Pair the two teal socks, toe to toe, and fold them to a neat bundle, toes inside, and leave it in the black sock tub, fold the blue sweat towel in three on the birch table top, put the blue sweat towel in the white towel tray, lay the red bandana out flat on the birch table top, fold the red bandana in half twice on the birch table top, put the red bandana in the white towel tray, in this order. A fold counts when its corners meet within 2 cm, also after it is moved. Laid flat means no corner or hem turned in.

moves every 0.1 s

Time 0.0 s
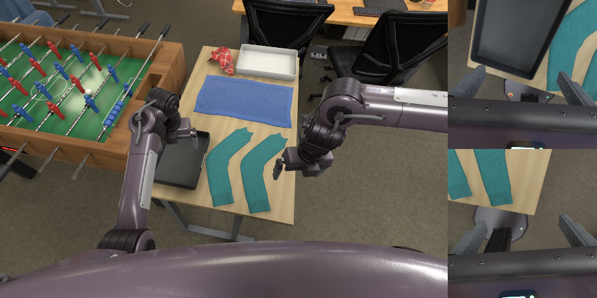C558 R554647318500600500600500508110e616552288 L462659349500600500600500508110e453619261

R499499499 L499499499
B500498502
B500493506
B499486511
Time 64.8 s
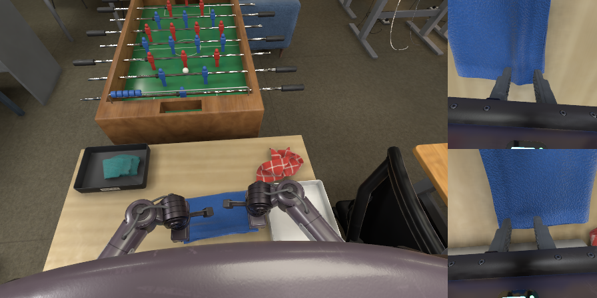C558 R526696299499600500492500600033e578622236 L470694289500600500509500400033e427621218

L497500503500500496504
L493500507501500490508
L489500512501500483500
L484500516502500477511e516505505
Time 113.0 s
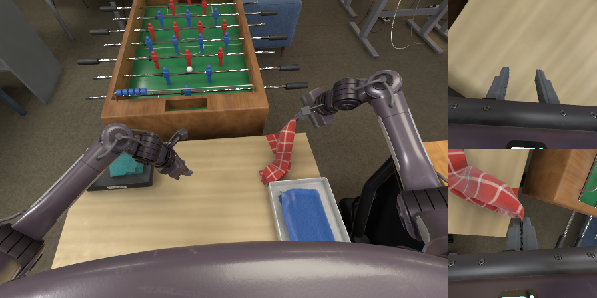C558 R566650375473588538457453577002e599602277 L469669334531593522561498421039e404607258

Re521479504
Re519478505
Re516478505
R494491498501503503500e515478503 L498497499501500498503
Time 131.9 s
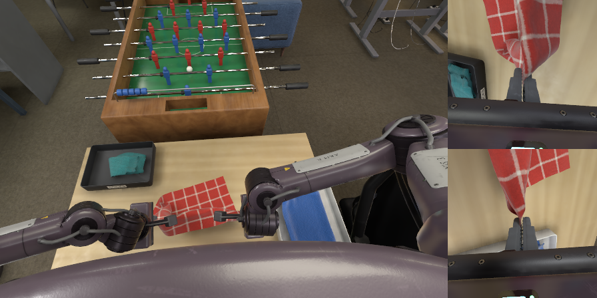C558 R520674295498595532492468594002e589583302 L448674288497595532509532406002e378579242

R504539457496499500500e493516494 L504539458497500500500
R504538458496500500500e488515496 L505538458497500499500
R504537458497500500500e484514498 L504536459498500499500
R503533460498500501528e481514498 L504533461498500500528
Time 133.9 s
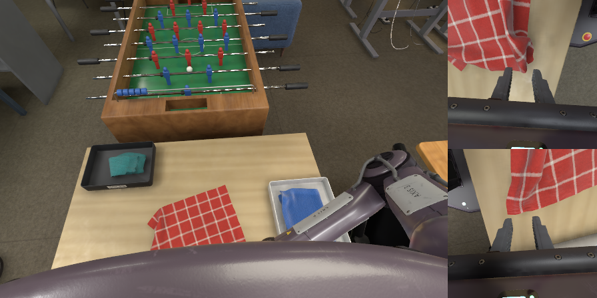C558 R523689259498597526492474596030e585598293 L451689252498597526509526404030e381586238

hold
hold
R502501500 L503500499
R503501500
hold
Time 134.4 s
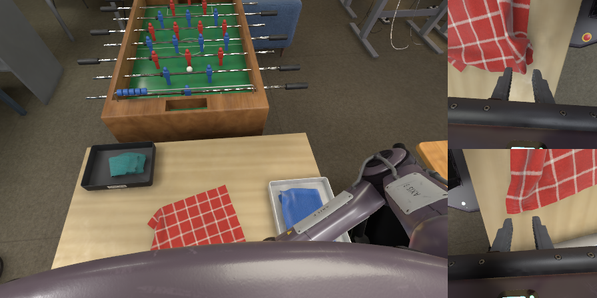C558 R524689259498597526491474596030e585597294 L452689252498597526509526404030e381587238

hold
R497497507499499499500 L500497504499497499496
R494495516498498499500 L498495510498494498500
R491495529496497499500e509499496 L495494519497489497500
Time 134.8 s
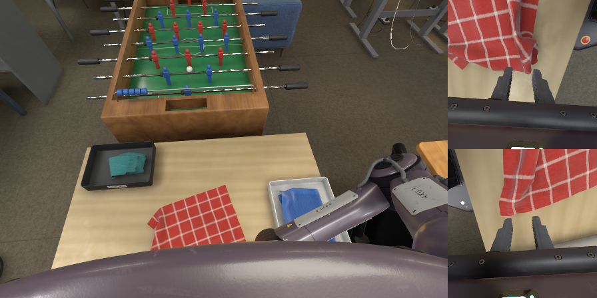C558 R522688264498597524489476597030e588598292 L451688256498597524515524404030e380585238

R487495541495496499500e502497502 L492494526496485495500
R484496547495495498500e495495507 L490496530495484495500
R484498548495494498500e489492513 L489498530494483496500
R483499548494494498500e485491516 L489499529494482496500
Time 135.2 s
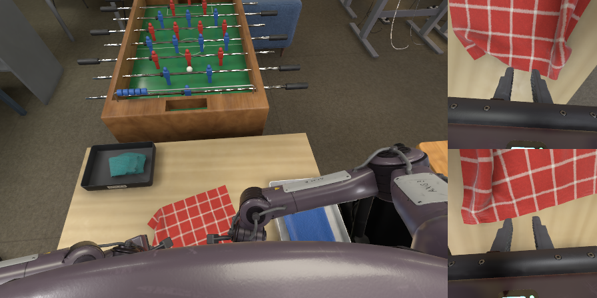C558 R515687285499599515481485597030e586595294 L446687270500599517541516410026e378580238

R484499547494495499500e483490516 L490500528493482496500
R484499547495495499500 L490500528493482497500
R483500548495495499500 L490499528494482498500
R483500547494495499500 L490500528494482498500
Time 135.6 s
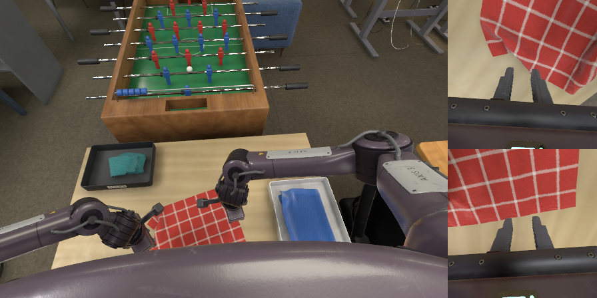C558 R507687306501600506473494596030e578592301 L441687282501600508564505423026e379583243

R484501546495495499500 L491502529494483498500
R485506545495495500500 L491506528494484499500
R486511541495495500500 L492511525495485499500
R490511531497496500500 L494511520496488500500
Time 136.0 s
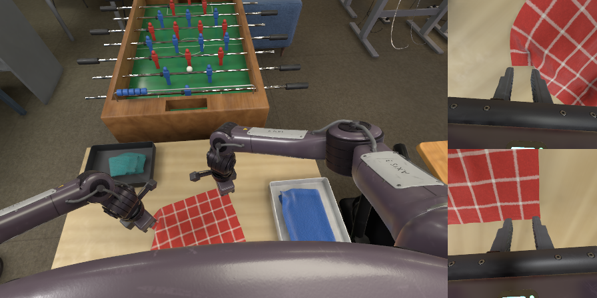C558 R500691325501600498466503594030e565589305 L437690294503600500581498441026e384588249

R494508520499498500500 L496508512497492500500
R499504510 L499504505499496500500
R501500502500500500500 L501501500
hold
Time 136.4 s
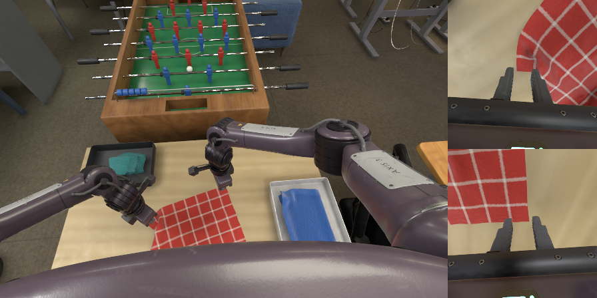C558 R499692329501600497464504593030e559589305 L437692297503600498584496445026e386590251

hold
R501506500 L500505500500499500503
R501513500 L500512500500497500500
R502519500 L501519499500496500500
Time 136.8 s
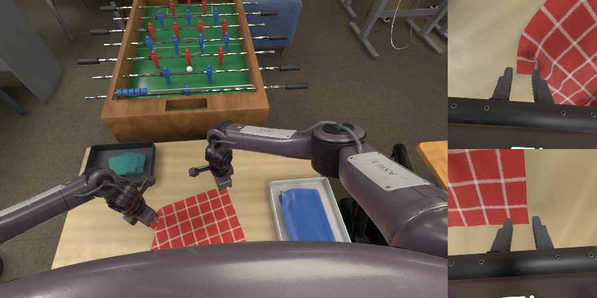C558 R499696329502600497465504593030e558590304 L436696297503600498585496448029e386591251

R501523500 L501522499501496500500
R501521499 L501520499
R501515499 L501515500
R502508499 L501508500500499500500
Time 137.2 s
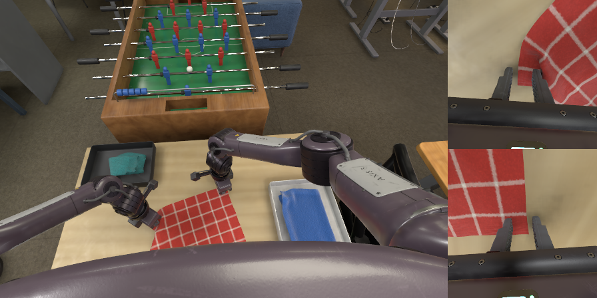C558 R499704330502600497465504593030e553594302 L437704297503600499587496450029e389595251

R501503499500500500495 L501503498500499500495
R502503497500500500500 L502502498500500500500
R502503496500500500490 L503502497500501500489e501500504
R503503494 L504502496
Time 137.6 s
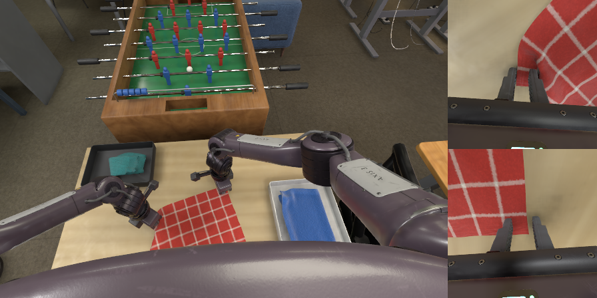C558 R499704330501600498465503594028e553594302 L437704297503600499587497450018e389595252

R504503493499500500483 L503502497500500500491
R504503494 L505502496500499500491
R504503494500500500493 L504502496500500501495
R504503493500500500494 L505502496
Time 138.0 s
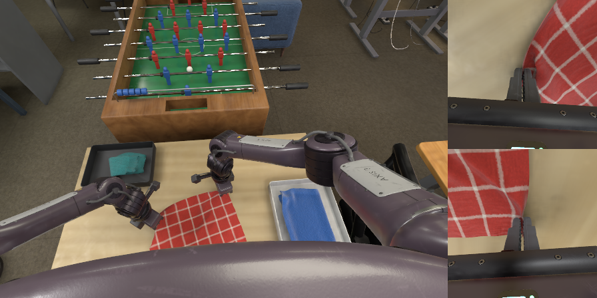C558 R500704328501600497465503593004e555594302 L438704297503600499587497450002e390595252

R504503495500500500495 L505503496
R503503495
L503502497
R503501496 L503501497
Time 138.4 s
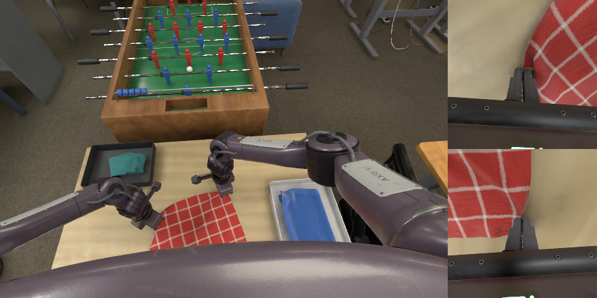C558 R500704327501600497464503593002e556594302 L439704296502600499587497450002e390595252

R503498496e500497502 L503498496
R504491495 L505490496
R504483493 L506483496
R503483494 L505483496
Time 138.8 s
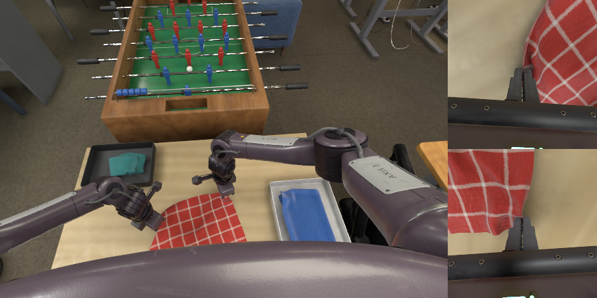C558 R501700324501600497464503593002e560593303 L441700294503600499587497450002e389594251

R502488496 L504487497
R501493497 L502493499
hold
hold
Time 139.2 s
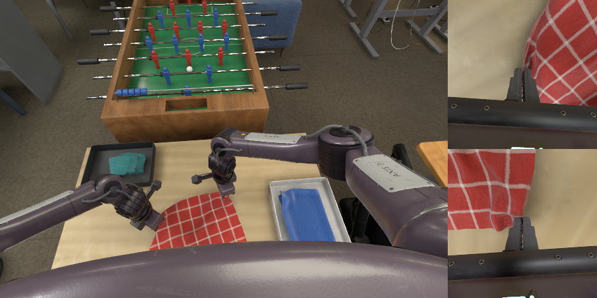C558 R501697324501600497465503593002e562592304 L441697294503600499587497450002e388593251

R501500499
hold
R502496500501500500500 L502496501501501500500
R503488504503501500500 L502488507503504500500
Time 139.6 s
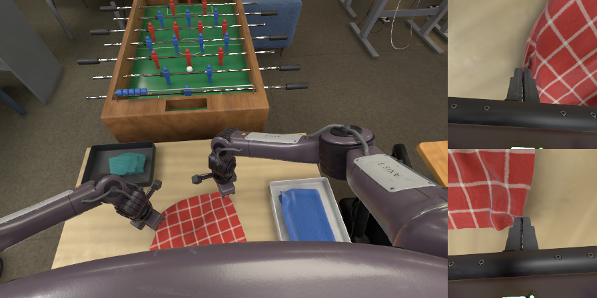C558 R502696324501600498465502594002e562591304 L442696295503600500586497449002e388593251

R506476510506503501500 L501476516506508501500
R508462516510504501500 L501462525509512502500
R510453519512504501500 L501453532512516503500
R511450521512505502500 L501450534513517504500
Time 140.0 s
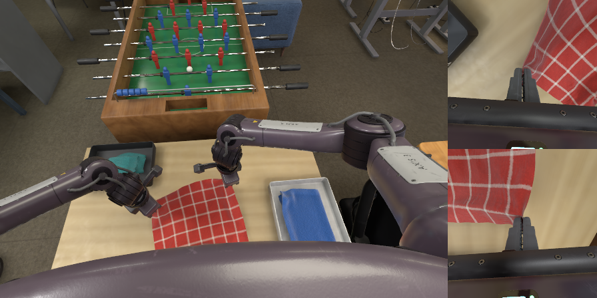C558 R505679332500599513470487595002e572585306 L442679307501599515574509433002e384587252

R510450521513505502500e522477506 L501449534512517505500
R510449521513505502500e519476506 L502449535512517506500
R510449521513505502500 L502449535512517506500
R510449521512505503500 L502449535512517507500
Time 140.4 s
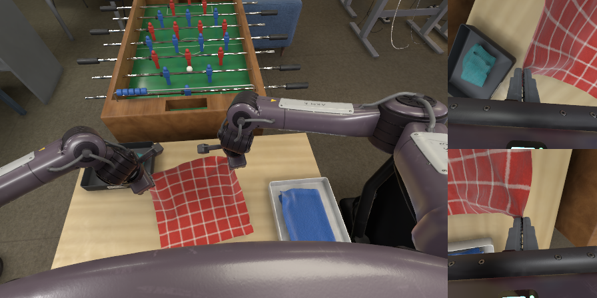C558 R509656341498595532478468592002e581575308 L442656323499595533553528420002e382581256

R509449520513505503500e514474503 L502449536513517508500e500486515
R509449520513505503500e511463506 L503449536513516509500
R509449520513504503500e510458505 L503449535512515510500
R509450520512504503500e509457503 L503449535512515510500
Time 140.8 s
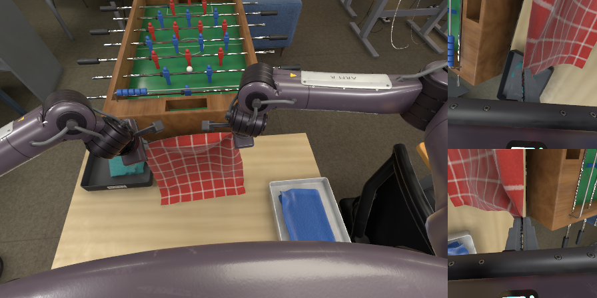C558 R512634351496586550487450585002e587560310 L443634339496586550527550417002e382575263

R508454518511504504500e510468499 L503453533511514510500
R507460515510503503500e508478497 L503460528509511509500e503487516
R505476508507502502500e504482498 L503475517506508507500e502487512
R503497498501502501500e499490500 L502497503501504503500
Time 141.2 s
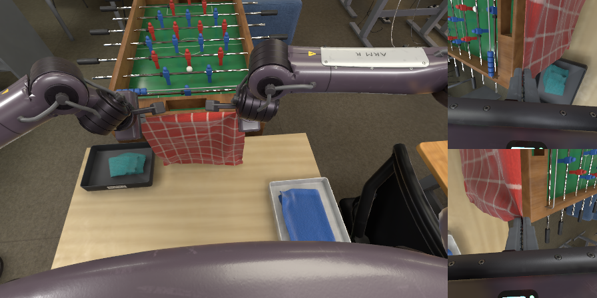C558 R515620356495580560493439579002e590548309 L443620349495580560507561421002e383570268

R502513484497501500500e498501500 L502514485497501501500
R503520466496500500500e499500501 L503520466496500500500
R504523453495500500500e495494503 L504523453495500499500
R505525448494500499500e489492505 L504525448495500499500
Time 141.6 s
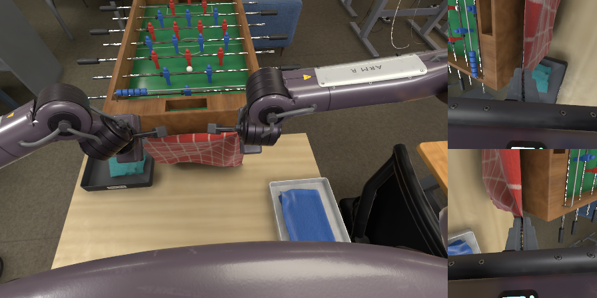C558 R516630341495584555493445583002e589547309 L445630334496584555508555417002e381571264

R505530448494500499500e488502505 L505530448494500500500
R505537451493500499500e490516505 L504536451493500500500
R505540454493500499500e491525505 L504540455493500500500
R505541454493500500500e491526502 L505541455493500499500
